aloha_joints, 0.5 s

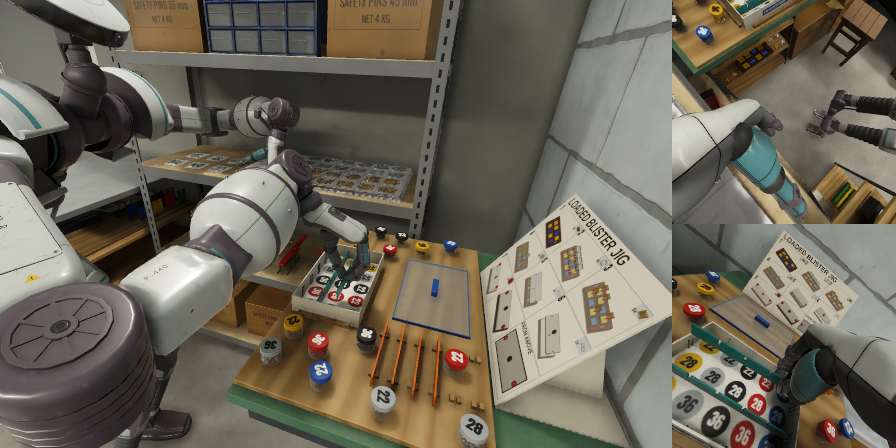R joints 101 45 -77 124 36 -99 86, 695 -133 936, 8 -6 -100, 95 -29 9, 0, tips 22 48 152, 34 66 154, 9 66 154. L joints 57 77 -22 130 105 -104 20, 383 348 984, -73 14 -67, -51 53 67, 119, tips 21 14 152, 30 -130 154, 6 -130 154. Torso joints 409. Base. Camera 645 -735 1352, 3 90 -44, 100 -2 4
[0.990, 1.347, -0.389, 2.265, 1.839, -1.810, 0.341, 1.00, 0.021, 0.014, 0.152, 0.030, -0.130, 0.154, 0.006, -0.130, 0.154, 1.756, 0.784, -1.338, 2.158, 0.633, -1.731, 1.509, 0.00, 0.022, 0.048, 0.152, 0.034, 0.066, 0.154, 0.009, 0.066, 0.154, 0.409, 0.000, 0.000, 0.000]

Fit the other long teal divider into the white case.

[0.990, 1.347, -0.389, 2.265, 1.839, -1.810, 0.341, 1.00, 0.021, 0.014, 0.152, 0.030, -0.130, 0.154, 0.006, -0.130, 0.154, 1.739, 0.774, -1.345, 2.148, 0.614, -1.744, 1.531, 0.00, 0.024, 0.067, 0.144, 0.031, 0.056, 0.150, 0.008, 0.057, 0.149, 0.409, 0.000, 0.000, 0.000]
